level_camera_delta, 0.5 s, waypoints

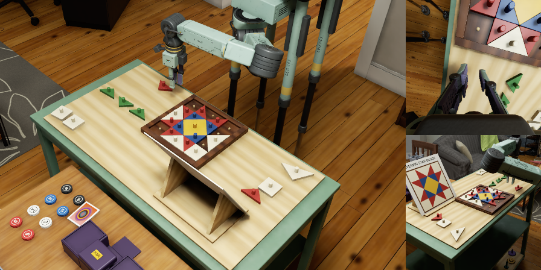R -74 1115 1463, 1 100 -1, -48 0 -88, 24. Base. Camera 2038, 2 69 72, 100 -3 0

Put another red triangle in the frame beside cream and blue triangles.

R452515577500502501500 B500500500
